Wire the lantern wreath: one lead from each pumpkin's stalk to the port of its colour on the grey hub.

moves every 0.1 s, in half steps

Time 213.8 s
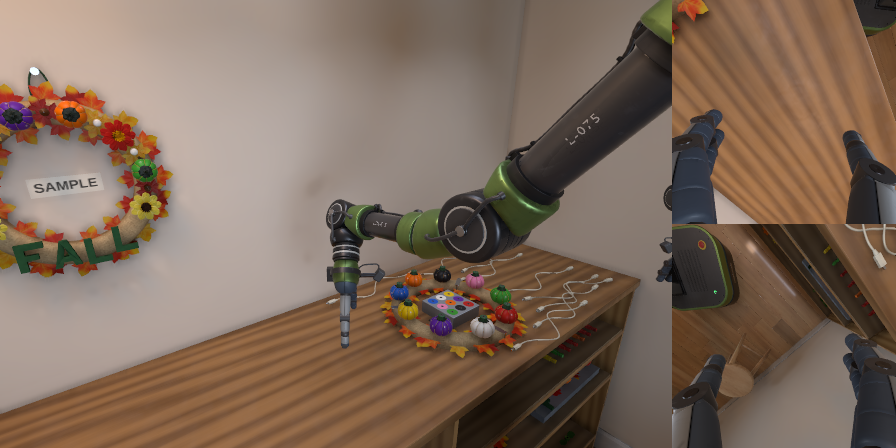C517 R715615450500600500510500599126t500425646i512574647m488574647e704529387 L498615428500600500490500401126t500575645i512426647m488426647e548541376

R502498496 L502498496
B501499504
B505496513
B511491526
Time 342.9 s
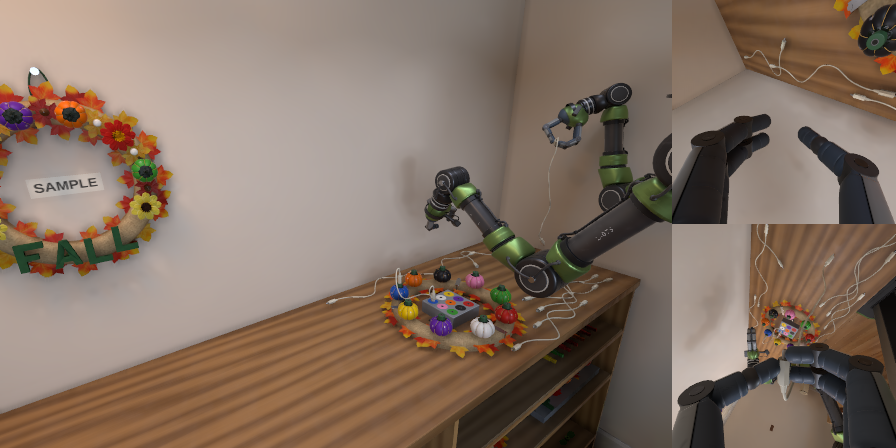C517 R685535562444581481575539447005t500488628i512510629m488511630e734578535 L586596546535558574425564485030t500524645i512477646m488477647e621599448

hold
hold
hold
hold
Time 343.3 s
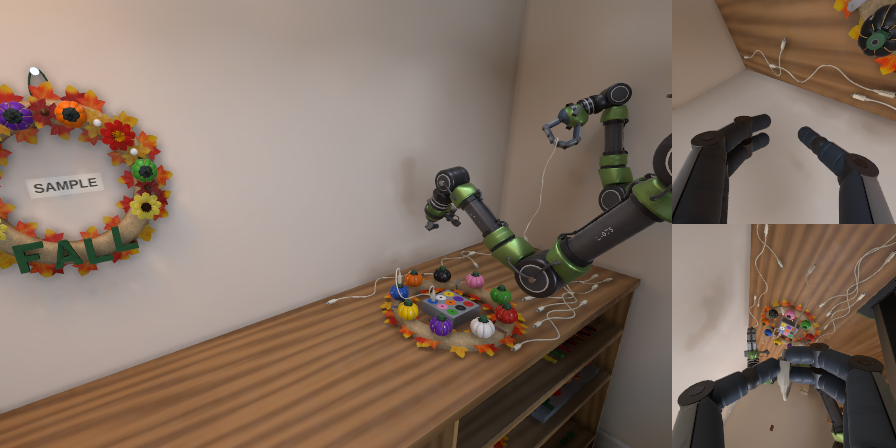C517 R685535562444581481575539447005t500488628i512510629m488511630e734578535 L586596546535558574425564485030t500524645i512477646m488477647e621599448

hold
hold
R486520498496502505500t500507497m500490494
R468542498494504510500
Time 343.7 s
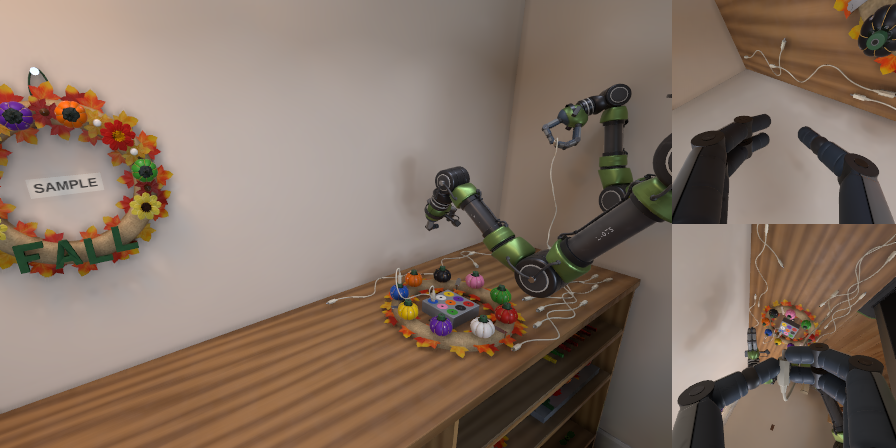C517 R684536562444580481574539446005t500488628i512510629m488511630e734578535 L586596546535558574425564485030t500524645i512477646m488477647e621599448

R451564499489506517500
R441578497485508520500
R432588498484512524500
R428594496480514526500
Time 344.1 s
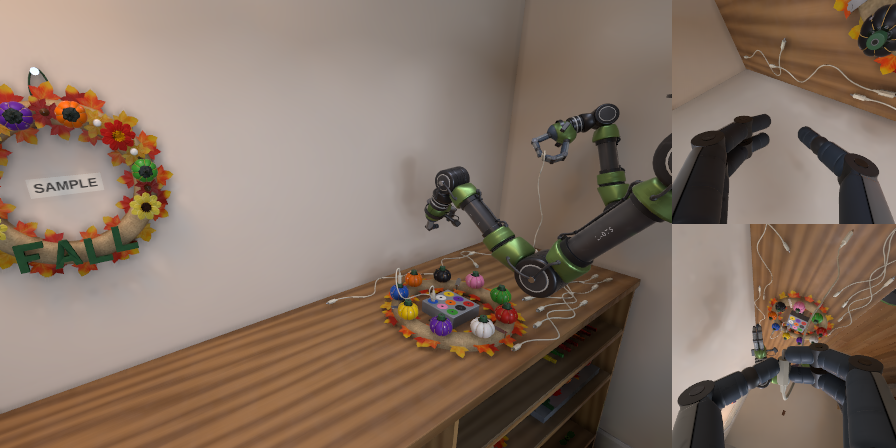C517 R674548562434572478567542440005t500488629i512510629m488511630e733589525 L586596546535558574425564485030t500524645i512477646m488477647e621599448

R425598497480518526500
R424600496480518526500
R424602496482520523500
R422604496483520521500
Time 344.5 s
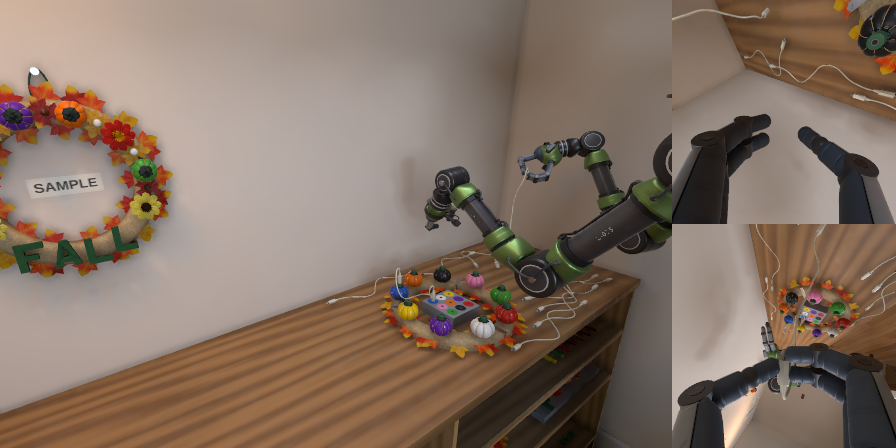C517 R662564562423560477555543429005t500488629i512510629m488511630e732602510 L586596546535558574425564485030t500524645i512477646m488477647e621599448

R422604496483522519500
R419604497486524518500
R420604495488524514500
R420604495491524511500 L506498502
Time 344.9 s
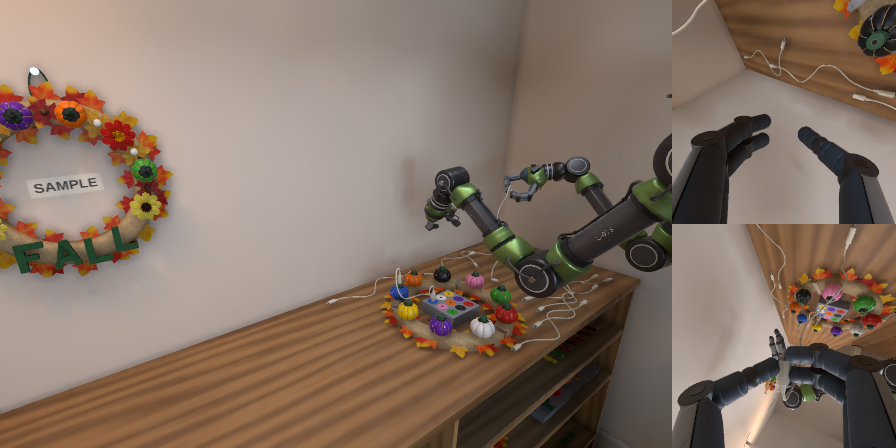C517 R649580562416551482542542419005t500488629i512510629m488511630e732609495 L586596546535558574425564485030t500524645i512477646m488477647e621599448

R422604496492522510500 L521496517497506497500
R422602496494522508500 L541494537493512495500
R422602496496522505500 L559494555490520494500
R422600496499520502500t500508495i500495498 L575498564486522492500
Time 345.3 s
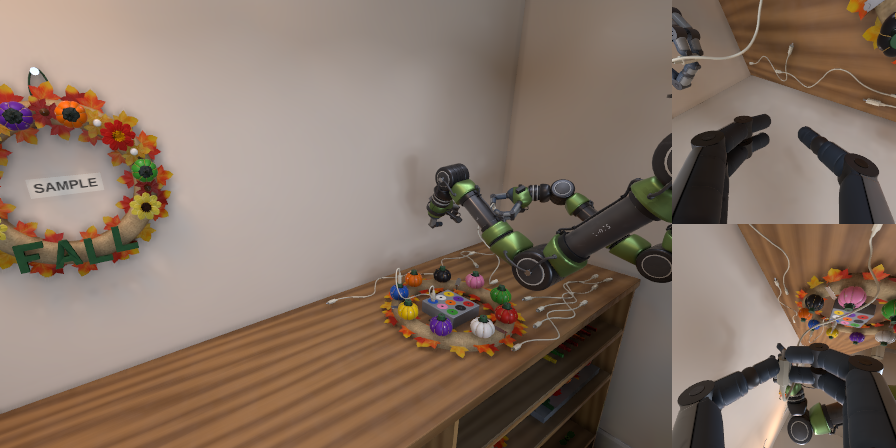C517 R636596562412547491531540414005t500488629i512510629m488511630e732613485 L592596552541560569425565487030t500524645i512477646m488477647e621597452

R424598496502520501500 L585508566486522492500
R424594495504518500500 L591520562488520493500
R429588494504516500500 L591536547492516494500
R435580495507512499500 L580546531493510497500
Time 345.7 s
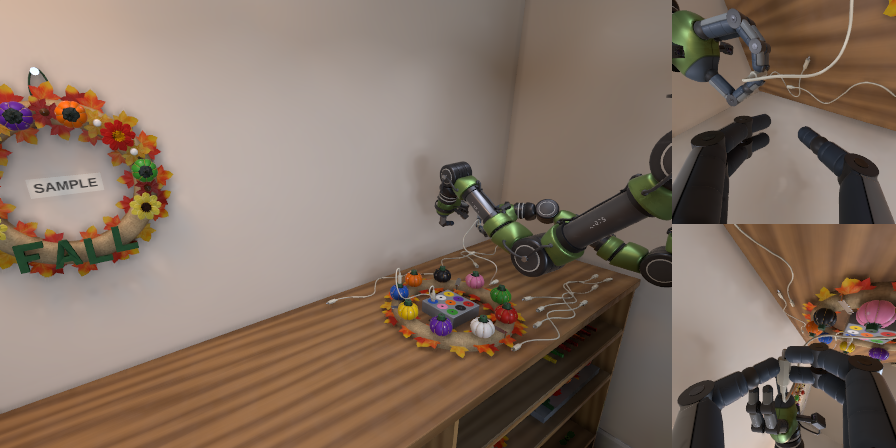C517 R624611561412547500523541412005t500488628i512510629m488511630e730614481 L606599561550562560427568491030t500524645i512477646m488477647e624592460

R457556495 L557538515496506498500
R476530496
hold
R498502499500502500500
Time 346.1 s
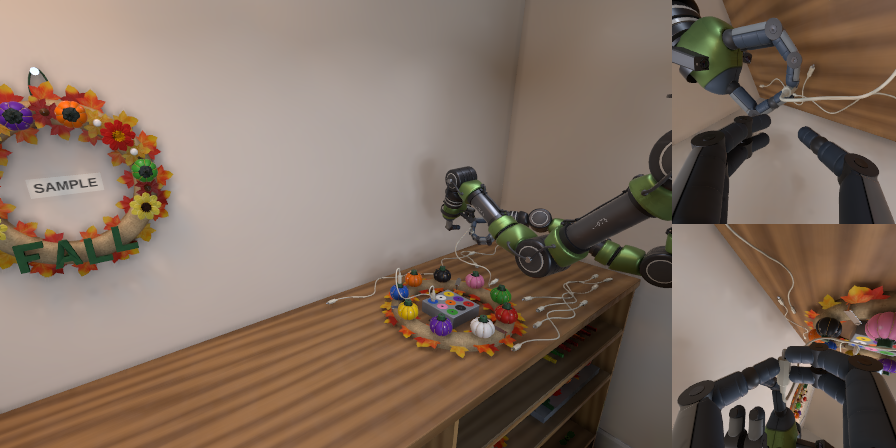C517 R620617561412548502521543412005t500488628i512510629m488511630e729614480 L611603563551563558427568491030t500524645i512477646m488477647e627593460

L503500499
R501498498
hold
hold
L520512482492502510500t500496500i500504500m500504500
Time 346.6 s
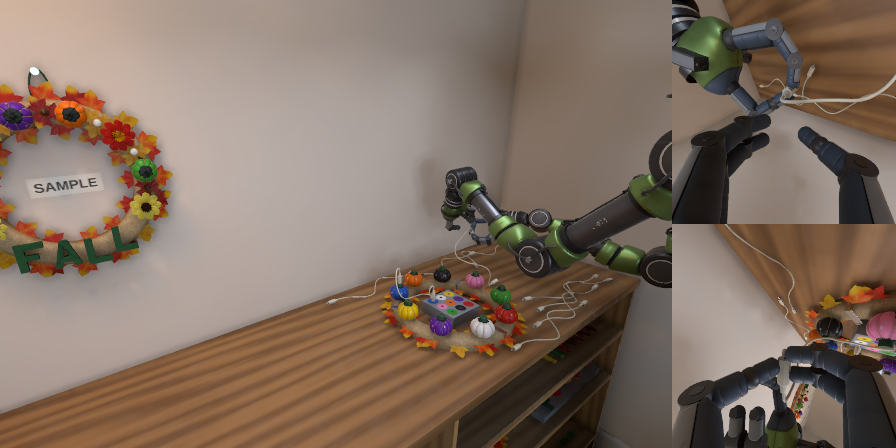C517 R620617561412548503520543412005t500488628i512510629m488511630e729614480 L611603563551563558427568491030t500524645i512477646m488477647e627593460

L538524472483504519500t500494498i500504499m500505499
L542528472483504521500t500497500i500502500m500503500
L532522481487504516500t500493498i500505499m500505499
L517512490t500485494i500512496m500511496
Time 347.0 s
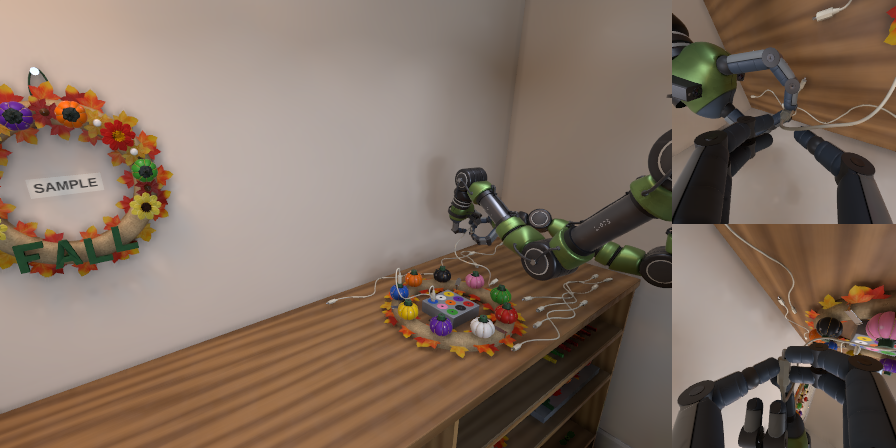C517 R620617561412548503520543412005t500488628i512510629m488511630e729614480 L616607559546571552421560488021t500519645i512481646m488481646e631595460

Lt500498500i500502500m500502500
Lt500506503i500496502m500496502
Lt500510504
Li500496501m500496501
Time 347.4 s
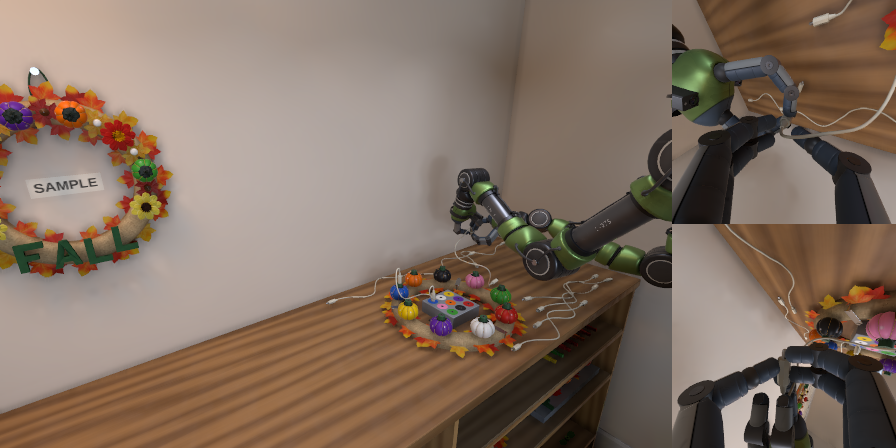C517 R620617561412548503520543412005t500488628i512510629m488511630e729614480 L617608559546573551420559487019t500518645i512482646m488482647e632595460

hold
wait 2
Lt500495500i500505500m500505500
L501498498499498502500
Lt500495500m500505500
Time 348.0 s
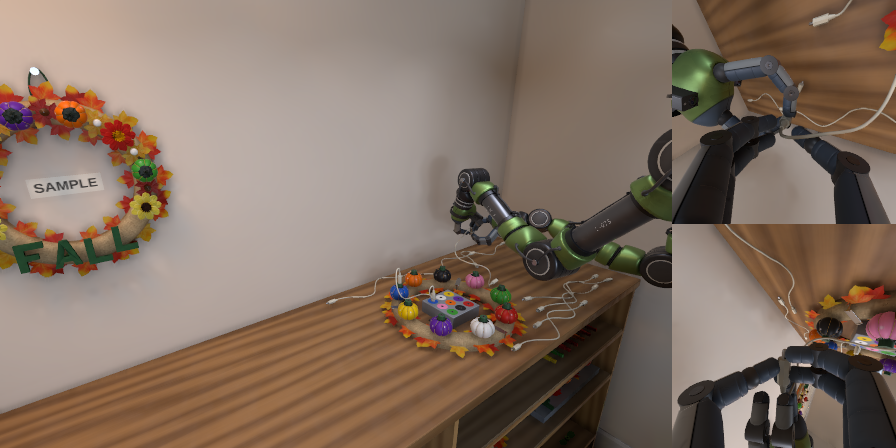C517 R620617561412548503520543412005t500488628i512510629m488511630e729614480 L617608559545573551420558487014t500516646i512485646m488485647e632595460

Lt500495500i500505500m500505500
L502498496500500500500t500495500i500505500m500505500
Lt500495500i500505500m500505500
Lt500495500i500505500m500505500
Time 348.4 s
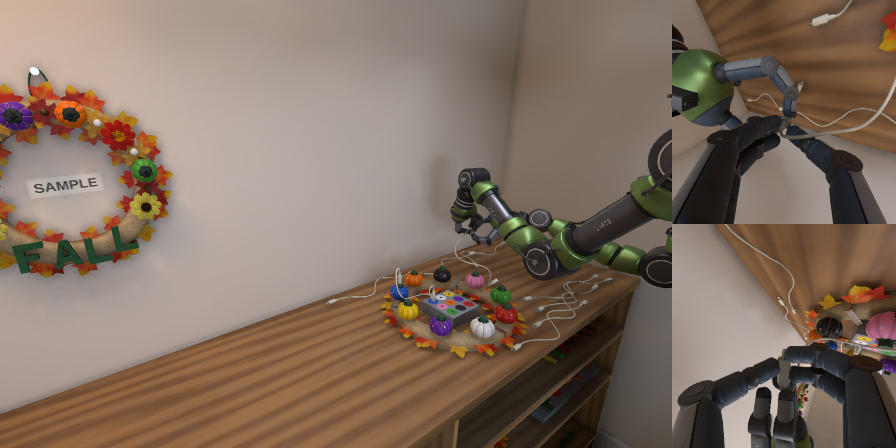C517 R620617561412548503520543412005t500488628i512510629m488511630e729614480 L617608559545573551420558487004t500511646i512489647m488490647e632595460

Lt500495500i500505500m500505500
Lt500495500i500501500m500505500
Lt500497500m500506500
Lt500500499i500500499m500506499
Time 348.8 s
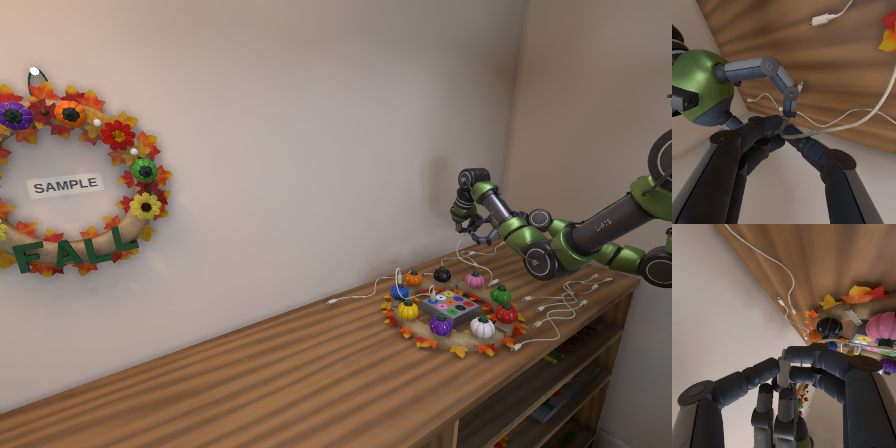C517 R620617561412548503520543412005t500488628i512510629m488511630e729614480 L617608559545573551420558487000t500507646i512490647m488496647e632595460

Lt500494497i500506498m500504498
Lt500484492i500514494m500510494
Lt500476486i500521490m500516490
Lt500474484i500523489m500518490
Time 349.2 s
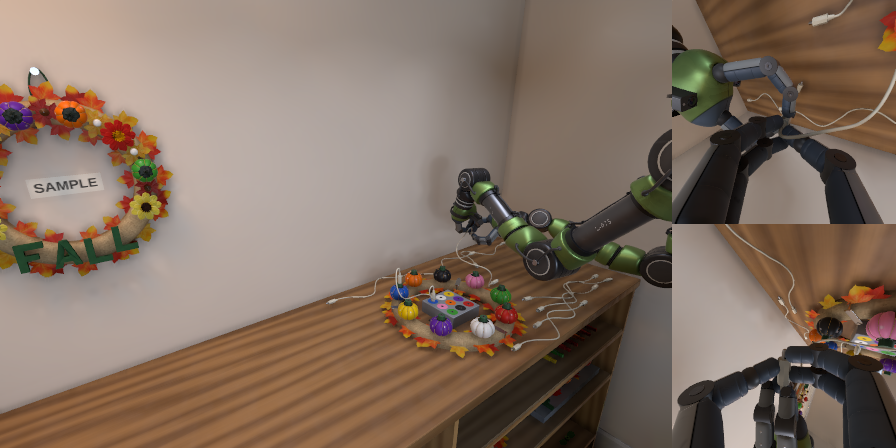C517 R620617561412548503520543412005t500488628i512510629m488511630e729614480 L617608559545573551420558486000t500505645i512491647m488499645e632595460

L503498499
Lt500477486i500521490m500514492
Lt500482491i500516493m500509496
Rt500504498i500498499m500495497 Lt500488494i500511495m500504498
Rt500501500i500499500m500499500
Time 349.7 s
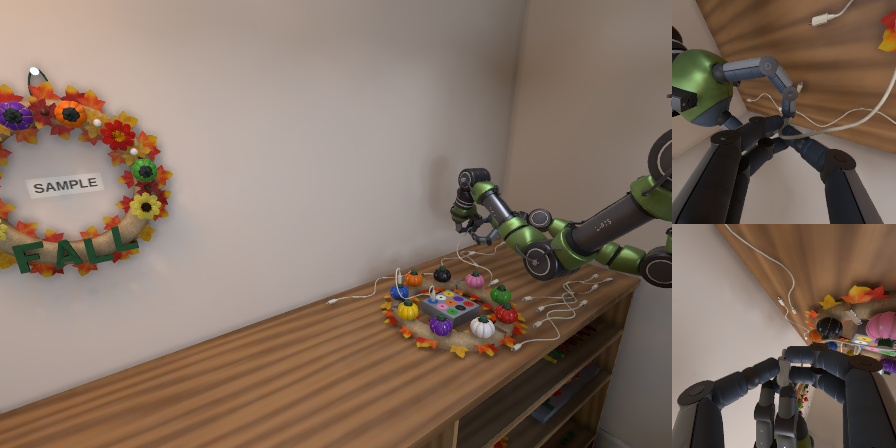C517 R620617561412548503520543412005t500488628i512510629m488511630e729614480 L617608559545574551420558486000t500505645i512491647m488500645e632595460

Rt500499500i500501500m500501500 Lt500488494
Rt500497500i500503500m500503500 Lt500486494i500513495m500507497
Rt500496500i500504500m500504500 Lt500484491i500515493m500509495
Rt500494500i500508501m500507500 Lt500483491i500516493m500510495
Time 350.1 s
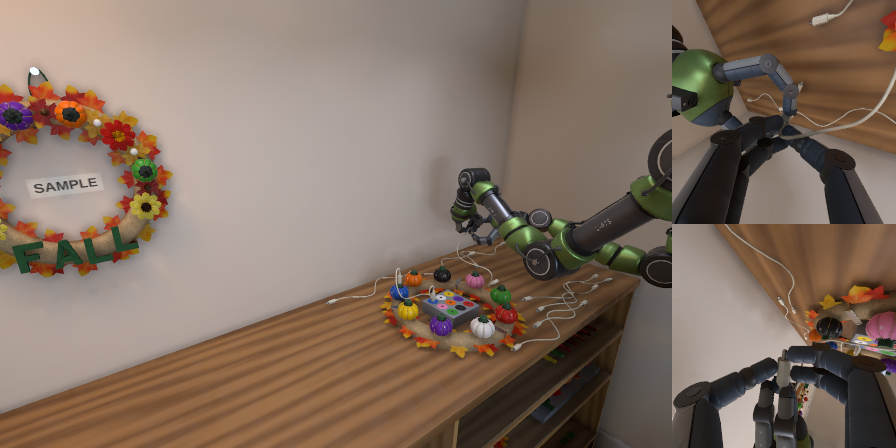C517 R620617561412548503520543412011t500485629i512512629m488513630e729614480 L617608559545573551420558487000t500505645i512491647m488499645e632595460

Rt500494500
Rt500497501
Lt500483491
Lt500482490m500510494
Li500517492
Lm500511494
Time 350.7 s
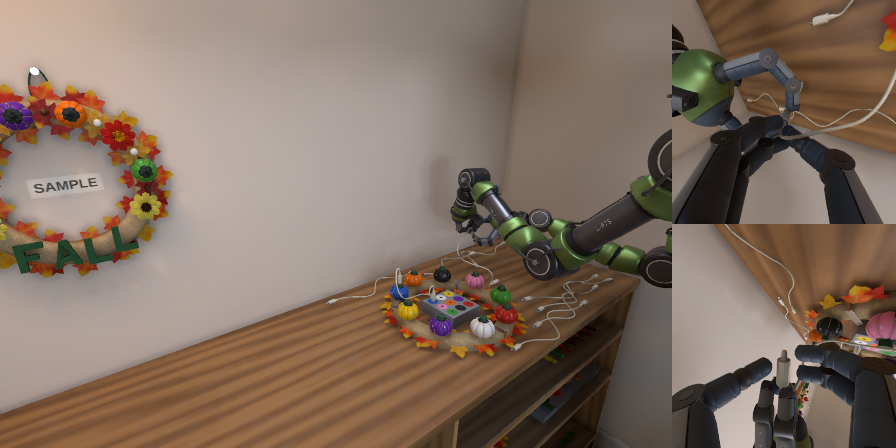C517 R620617561412548503520543412022t500480630i512519630m488519631e729614480 L617608559545573551420558487000t500504645i512491647m488500645e632595460

R519496497 Lt500481489i500518492
R547492496 Lm500511494
R569494490499500493500 L493494486498502504500t500480488i500519491
R576500479498504480500 L480482464496502509500m500512493
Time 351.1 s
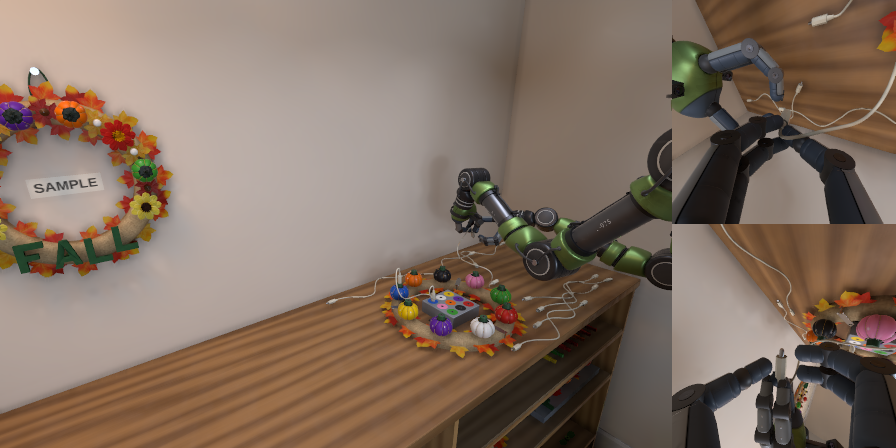C517 R626616561413549503521542412022t500480630i512519630m488519631e731615478 L617608558545574551419558487000t500504645i512491647m488500645e632595460

R564506472496506468500 L464474440494506515500t500479488
R549512471495508459500 L451472419490506520500t500479487i500520490m500513493
R534514471494510456500 L441476406488508523500t500478487
R524516473493510454500 L438482399488510528500t500477486i500521490m500514492
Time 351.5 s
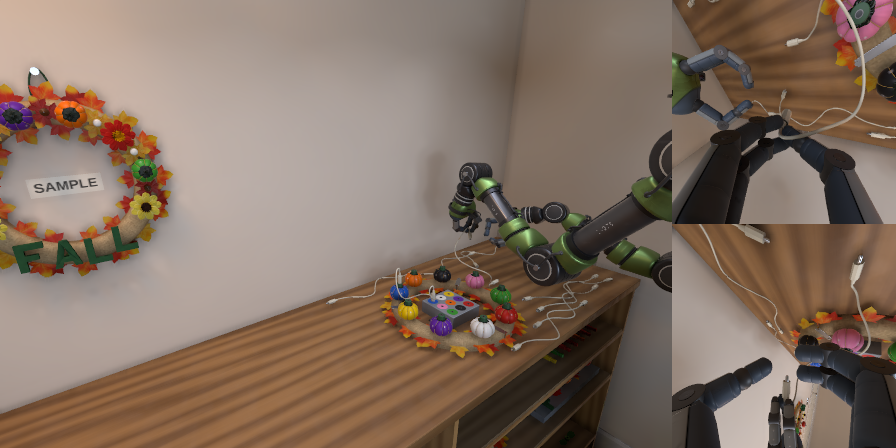C517 R634619556425566505525535410022t500480630i512519630m488519631e734616475 L609604546538581545413548487000t500504645i512491647m488501644e631597457

R519518475494512452500 L436490393487512531500t500475484i500523488m500515491
R514518476494512452500 L438496390488512534500
R513520475495512450500 L438506388487510531500
R510520476494510452500 L438514388483508530500
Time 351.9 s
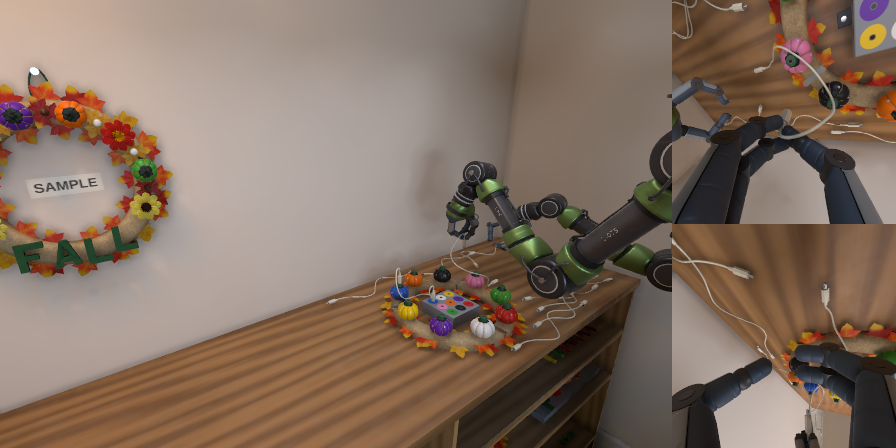C517 R637623553445583507528526407022t500480630i512519630m488519631e730615476 L599604529526589538406532490000t500504645i512491647m488501644e630602449

R508522475494510452500 L438526390479508524500
R506524476494510452500 L438536394475506518500
R506528476494510452500 L440546399474504511500
R504530476494510452500 L442556405472500504500
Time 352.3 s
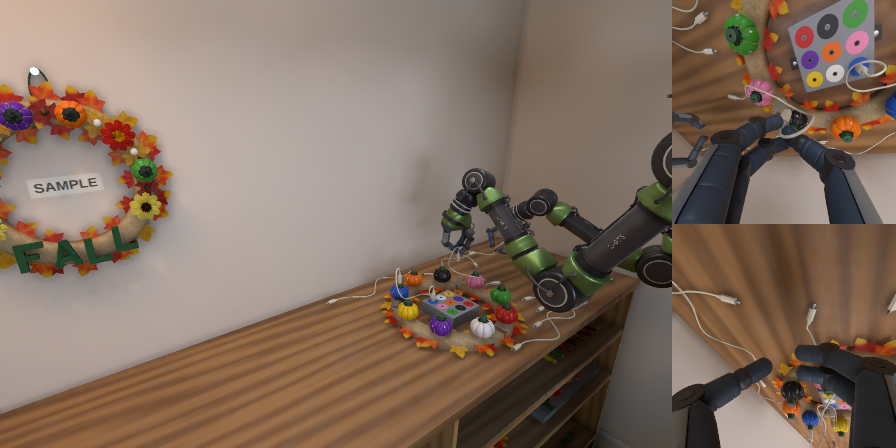C517 R638627549469595506528515405022t500480630i512519630m488519631e723613479 L589610512518595526403522489000t500504645i512491647m488501644e630606442

R504534476494510452500 L446564411474500500500
R502540475495510455500 L453572420481498499500
R503550477495510461500 L462578434
R502562479496508468500 L475580451
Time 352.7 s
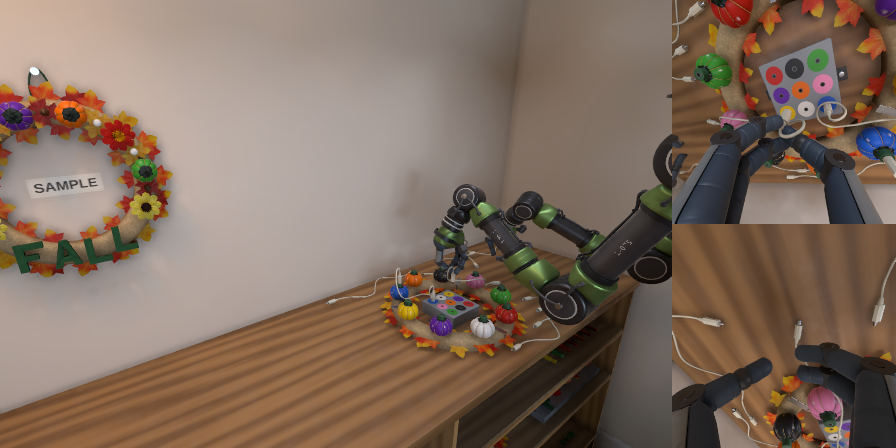C517 R639634546492600504525506403022t500480630i512519630m488519631e716610481 L581622500519597516403521487000t500504645i512491647m488501644e630609434

R504558484 L485568468498500499500
R502542490498502488500 L494544482
hold
hold
